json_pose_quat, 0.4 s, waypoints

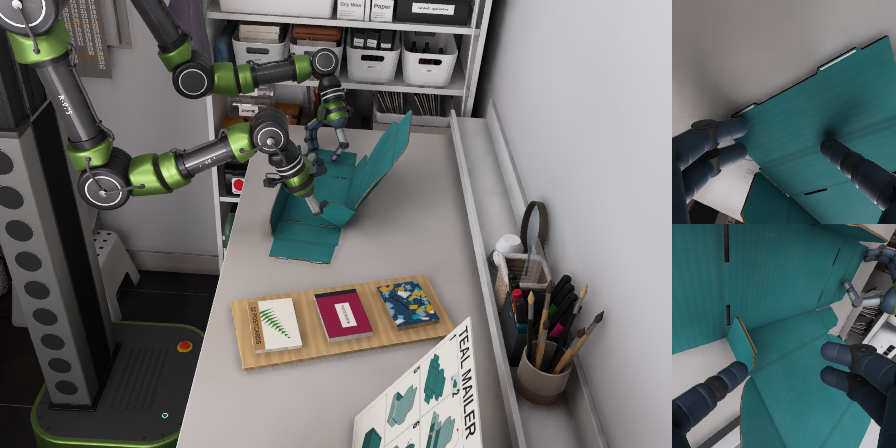R 577 -75 110, 40 65 -65, -22 75 62, 59, tips 0 -39 137, 12 38 138, -12 38 139. L 568 248 13, -19 -16 -97, 73 -69 -3, 60, tips 0 39 138, 12 -38 139, -12 -38 139. Base. Camera 609 -1318 923, 0 81 -59, 100 3 5
{"right": {"position": [0.577, -0.075, 0.110], "rotation": [0.231, -0.030, 0.907, 0.352], "gripper": 0.059, "thumb": [0.000, -0.039, 0.137], "index": [0.012, 0.038, 0.138], "middle": [-0.012, 0.038, 0.139]}, "left": {"position": [0.568, 0.248, 0.013], "rotation": [0.035, 0.911, 0.393, -0.121], "gripper": 0.060, "thumb": [0.000, 0.039, 0.138], "index": [0.012, -0.038, 0.139], "middle": [-0.012, -0.038, 0.139]}, "base": [0.000, 0.000, 0.000]}

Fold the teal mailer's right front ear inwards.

{"right": {"position": [0.588, -0.081, 0.126], "rotation": [0.258, 0.092, 0.866, 0.418], "thumb": [0.000, -0.038, 0.137]}, "left": {"position": [0.569, 0.251, 0.016], "rotation": [0.037, 0.907, 0.399, -0.128], "gripper": 0.068, "thumb": [0.000, 0.047, 0.142], "index": [0.012, -0.042, 0.144], "middle": [-0.012, -0.040, 0.142]}}
